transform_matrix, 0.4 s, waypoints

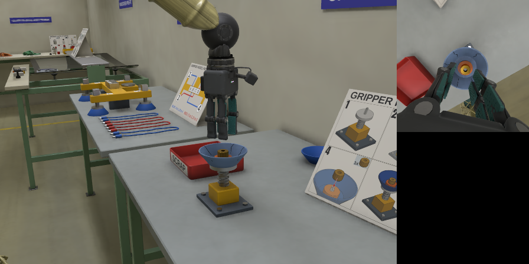R 782 -102 196, 1 1 -100, -63 -78 -1, 40. Camera 585 -1044 458, 14 95 -27, 99 -15 -3
matrix: 0.777 -0.629 0.006 0.782 -0.629 -0.777 0.005 -0.102 0.001 -0.008 -1.000 0.196; gripper: 0.040

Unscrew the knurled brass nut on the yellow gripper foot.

matrix: 0.778 -0.629 0.004 0.782 -0.629 -0.778 0.006 -0.110 0.000 -0.007 -1.000 0.144
